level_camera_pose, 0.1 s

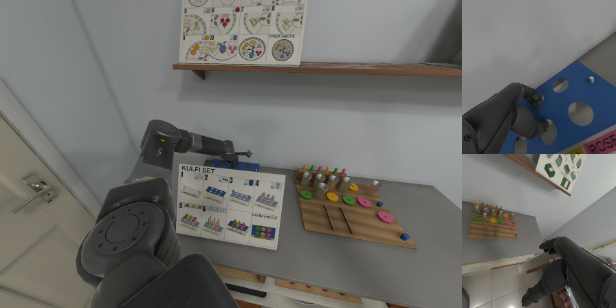R 428 75 -39, -1 100 0, 77 0 64, 96, tips 15 -12 123, 21 106 124, 4 106 125, -13 107 122, -28 104 102. L 18 589 684, 2 100 0, -17 0 -98, 30, tips 15 -24 125, 24 -69 126, 7 -69 126, -10 -43 56, -22 -41 51. Base. Head 50 35. Camera 662, 0 58 81, 100 0 0
R607519240499600500577500564096t500500500i500500500m500500500r500500500l500500500 L504647421502600500483500402030t500500500i500500500m500500500r500500500l500500500 B500500500 E500500

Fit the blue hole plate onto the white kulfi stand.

L504647421502600500483500402038t500505500i500495500m500495500r500501501l501501501
